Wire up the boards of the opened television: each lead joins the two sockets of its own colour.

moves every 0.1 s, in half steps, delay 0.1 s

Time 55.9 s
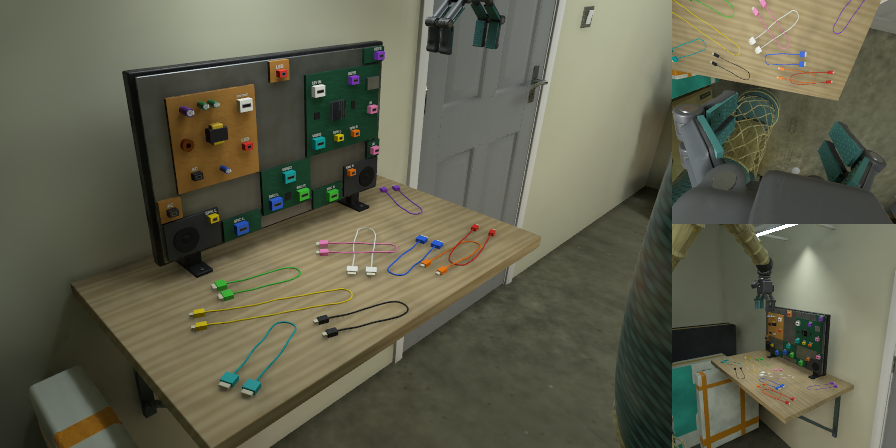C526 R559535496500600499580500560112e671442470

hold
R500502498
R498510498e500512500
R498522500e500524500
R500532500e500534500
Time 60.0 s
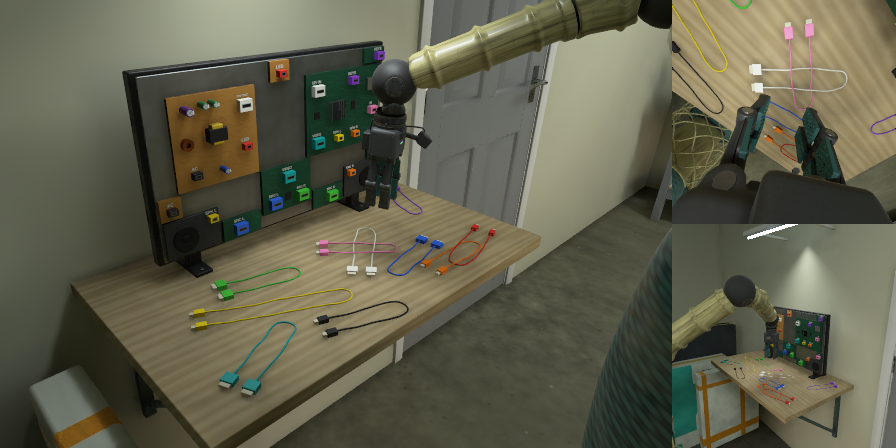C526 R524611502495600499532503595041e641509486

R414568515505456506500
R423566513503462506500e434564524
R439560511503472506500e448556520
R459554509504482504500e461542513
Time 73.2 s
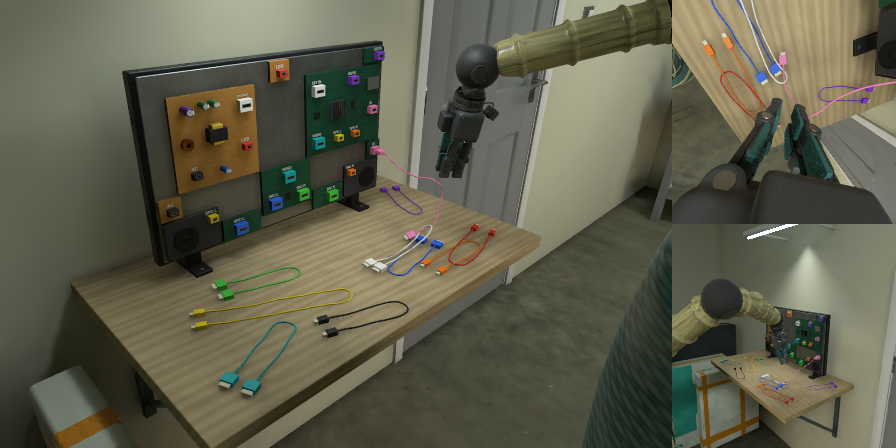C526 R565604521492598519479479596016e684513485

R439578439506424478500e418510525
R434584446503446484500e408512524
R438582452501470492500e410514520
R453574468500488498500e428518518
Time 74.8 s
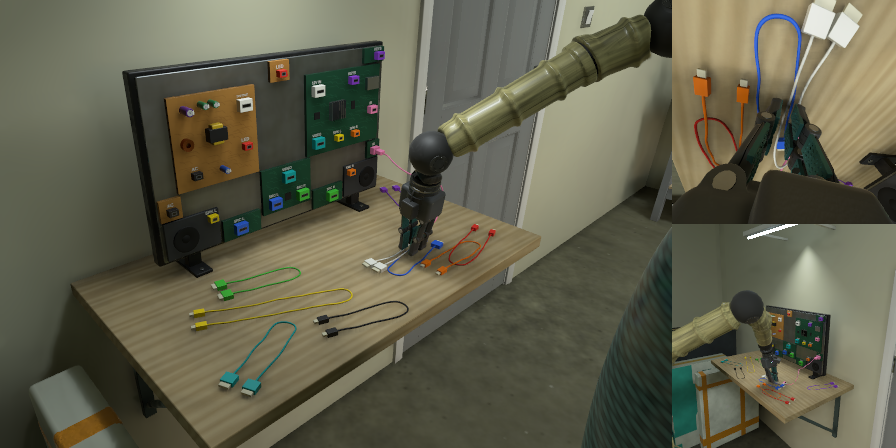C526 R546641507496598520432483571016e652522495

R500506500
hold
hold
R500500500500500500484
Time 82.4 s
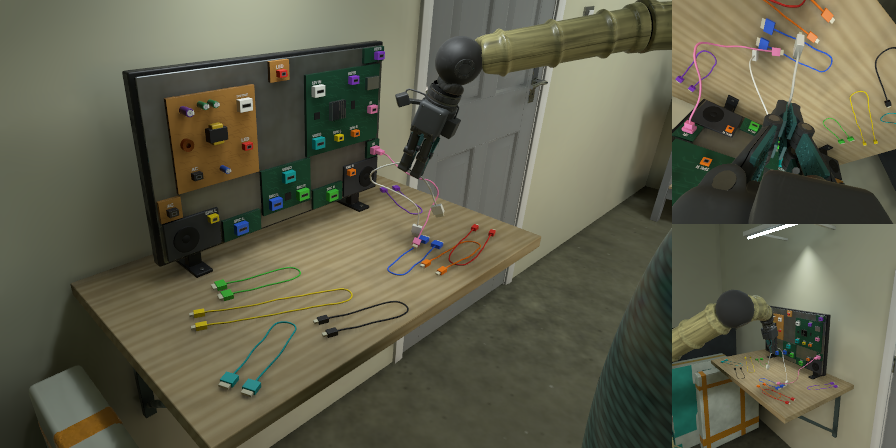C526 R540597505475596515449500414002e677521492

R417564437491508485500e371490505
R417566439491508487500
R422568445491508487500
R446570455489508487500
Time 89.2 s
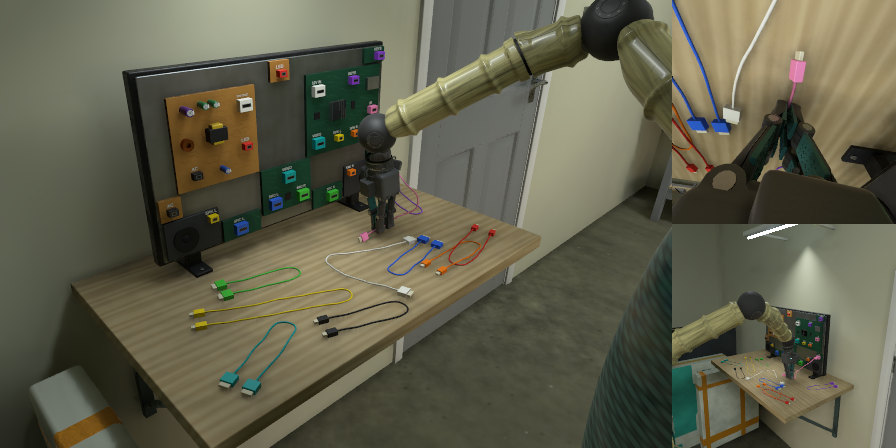C526 R531641531511599508442500581009e623523493

R502498500
hold
hold
hold
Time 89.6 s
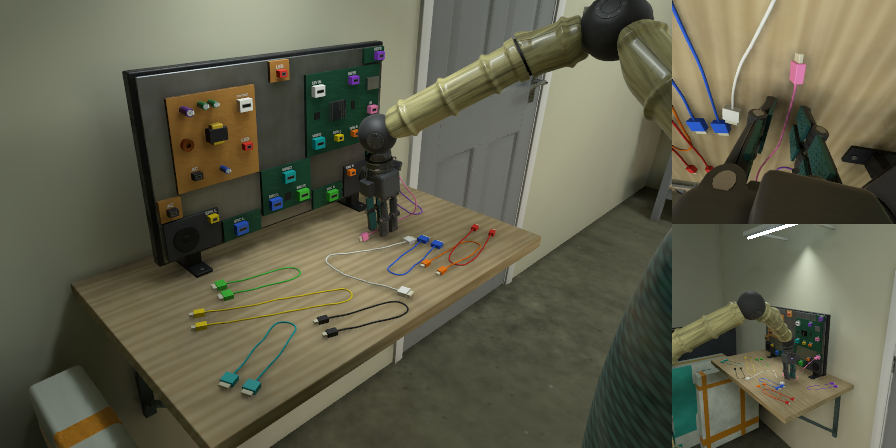C526 R531641531511599508442500581030e624523493

hold
hold
hold
hold
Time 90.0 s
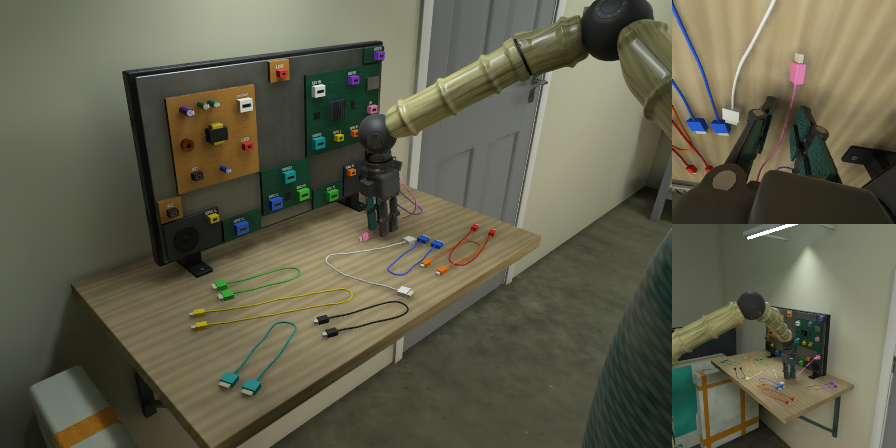C526 R531641531511599508442500581030e624523493

R481486488486486505500e517524517
R464474479471472510510
R465474483469472511500
R471480483475478512500
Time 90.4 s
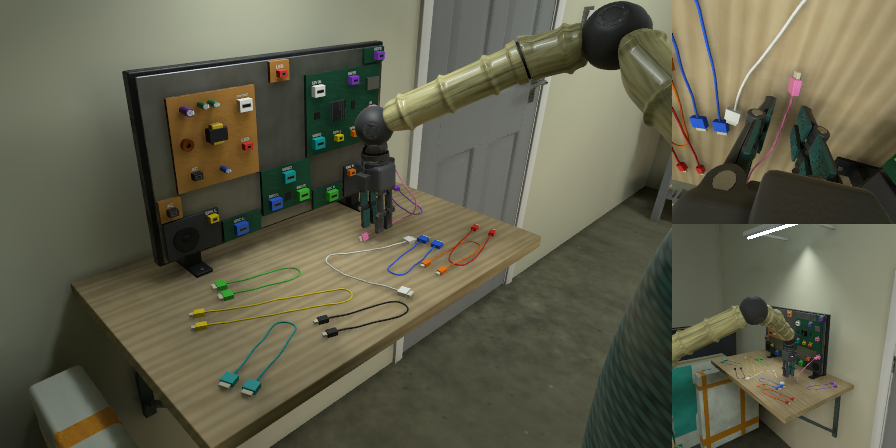C526 R526638528506600496431508572039e626528496

R481486488487486507500
hold
hold
hold
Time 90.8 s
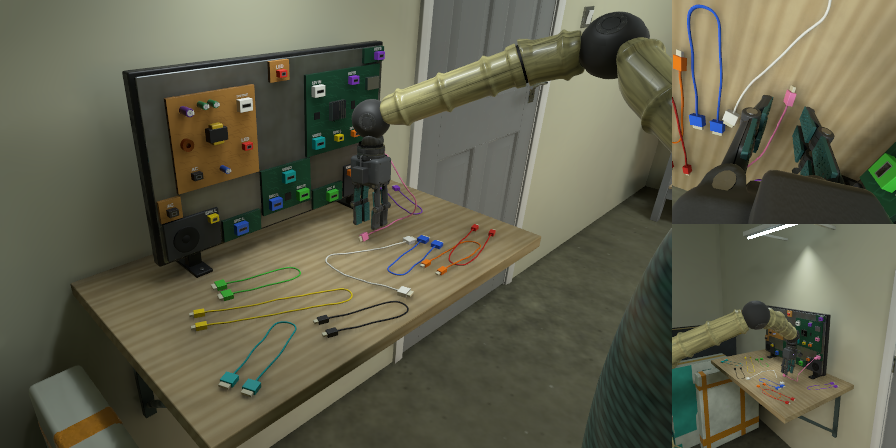C526 R523635527503599488425510566040e627532498

hold
hold
hold
R500510500496500500483
R500522500492500497500
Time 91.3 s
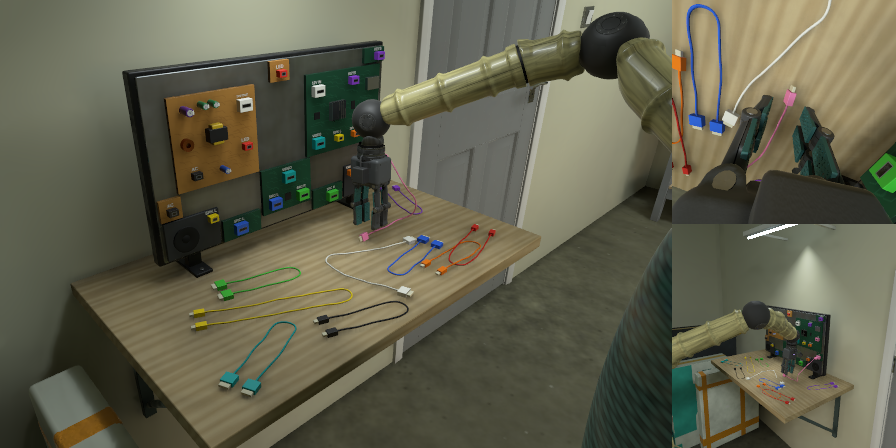C526 R523636527503599488425510566040e627532498

R500528500
R498524498498500498500
R500518496
R500516498
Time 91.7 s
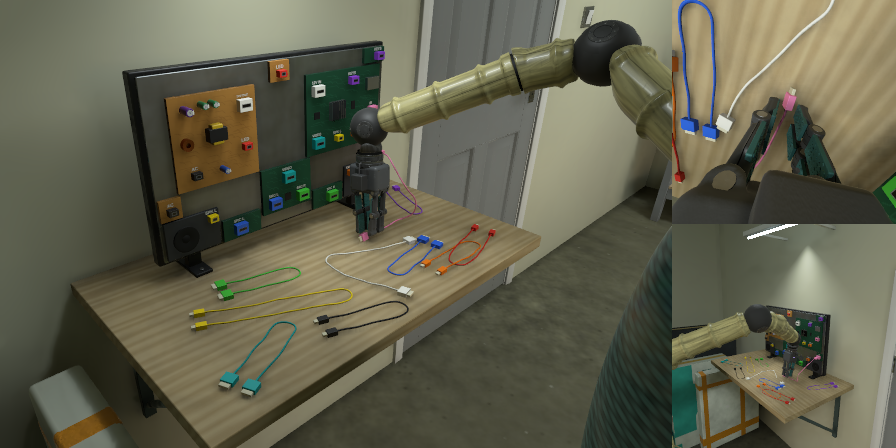C526 R523641527504599484426514565023e625536499

hold
hold
R500502500500500500477
hold
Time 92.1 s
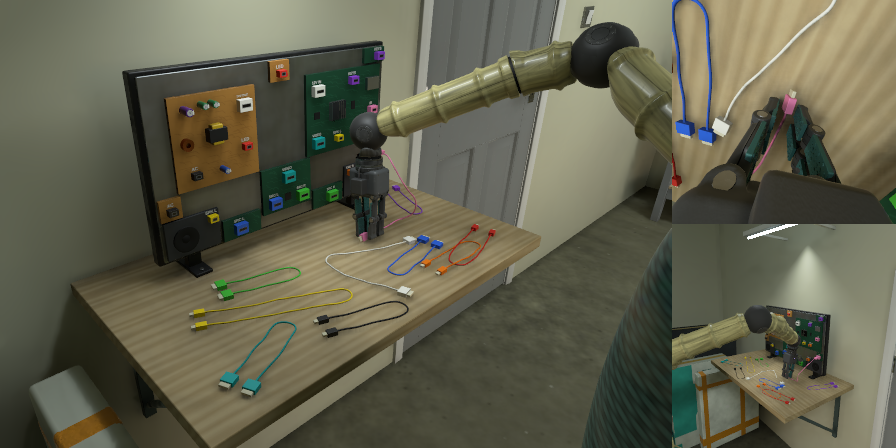C526 R523643527505599484426514565023e625537499

hold
hold
hold
hold
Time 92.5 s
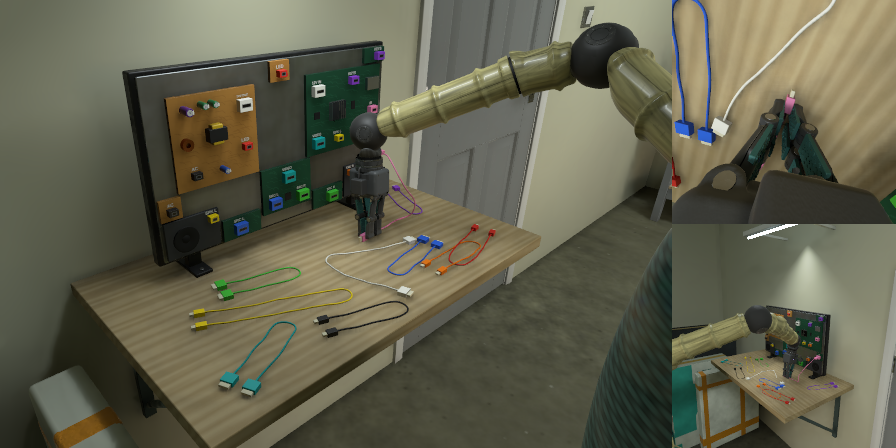C526 R523643527505599484426514565009e625537500

hold
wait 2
R500474500
R502446504498506504500e522484498
R507424511487528513500e556490507
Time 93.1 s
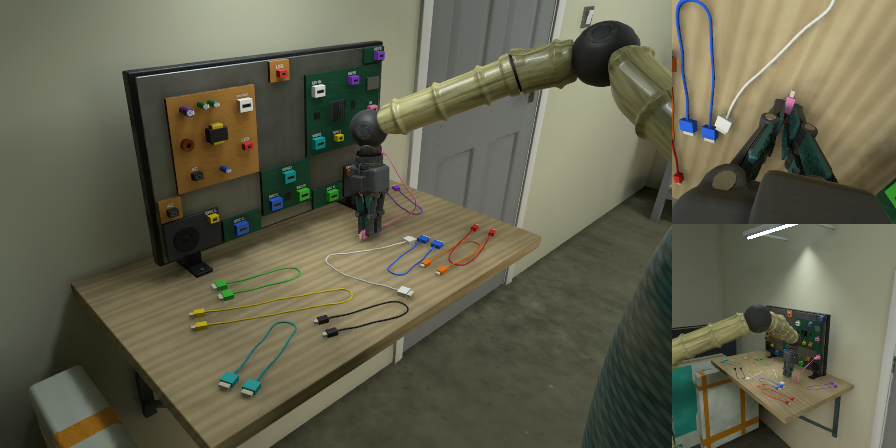C526 R523639527504599484426514566009e625536499

R516422519476548522500
R522426528466558525500
R522436528460560525500
R520440528456560522500
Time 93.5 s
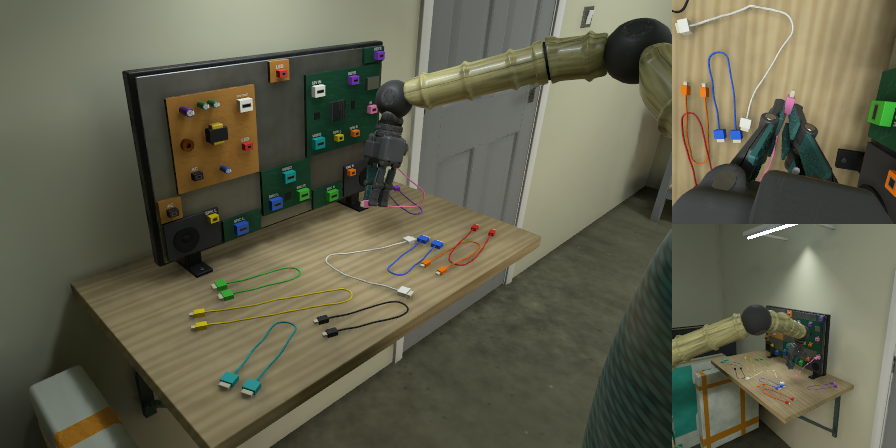C526 R527623532480593468451519585009e641535501

R520444526452556520500
R522446526446552517500
R522448528443550513500e567550514
R522448528439546511500
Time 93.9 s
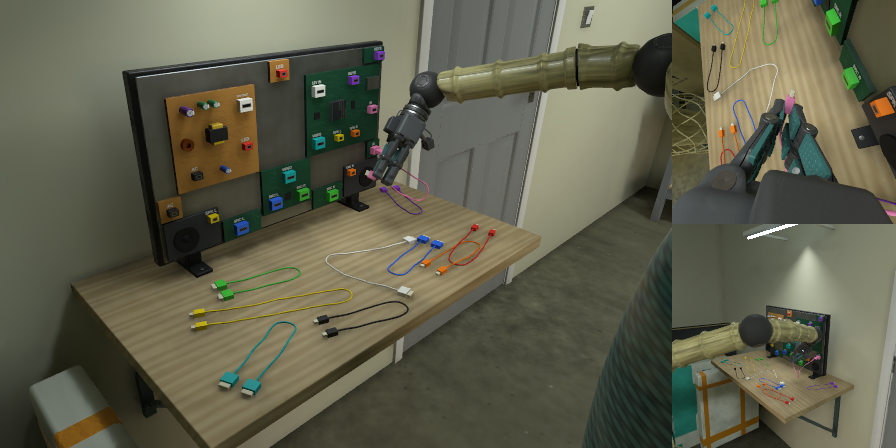C526 R531611537452573451484547587009e658541504

R522448528435542510500
R519446530433536508500
R521444530429530508500
R521440536427526506500
